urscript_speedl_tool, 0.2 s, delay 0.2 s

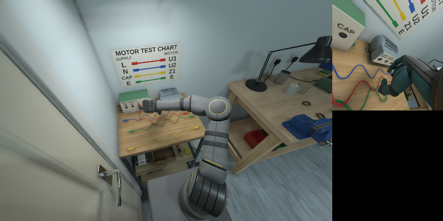R -24 599 546, 12 98 13, 44 -17 88, 12, tips 15 22 91, 14 57 92, 5 36 62. Base. Head -14 48. Camera 694, 0 74 67, 100 0 0

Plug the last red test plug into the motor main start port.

speedl(in_tool([-0.105, 0.065, 0.109, -0.18, -0.63, -0.94]), a=5)
rq_move(215)
set_thumb([0.000, 0.000, 0.000])
set_index([0.000, 0.000, 0.000])
set_middle([0.000, 0.000, 0.000])
set_base([0.000, 0.000, 0.00])
set_head([0.00, 0.00])
